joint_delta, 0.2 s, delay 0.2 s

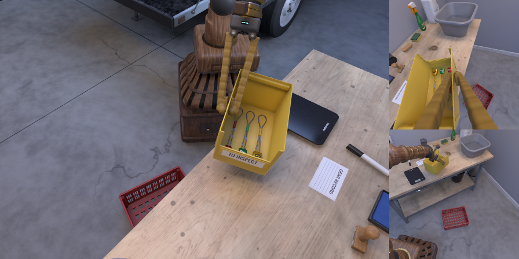R joints 5 16 106 -24 22 -148, 936 -132 1093, 58 -20 -79, -32 -95 1, 2. Camera 1402 -257 1587, -62 5 -78, 7 100 1

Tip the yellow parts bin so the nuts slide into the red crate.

R506492511496495506498
